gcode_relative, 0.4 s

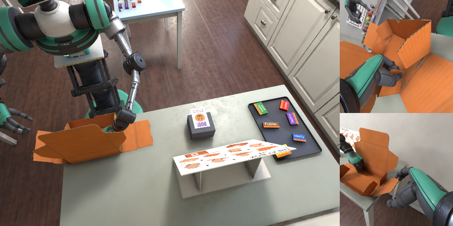R 445 -238 165, 21 52 -83, 94 12 32, 73, tips 15 4 125, 24 91 125, 6 92 125, -10 40 66, -22 39 59. L 584 103 28, 29 -10 -95, 31 95 0, 0, tips 26 -44 122, 23 -55 126, 6 -44 120, -10 -43 55, -22 -42 51. Base. Camera 1029 303 927, -50 11 -86, 28 96 -4

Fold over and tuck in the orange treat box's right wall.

T1 G91 G1 X-8.9 Y-8.8 Z-39.4 A17.2 B11.8 C-12.8 S75.3
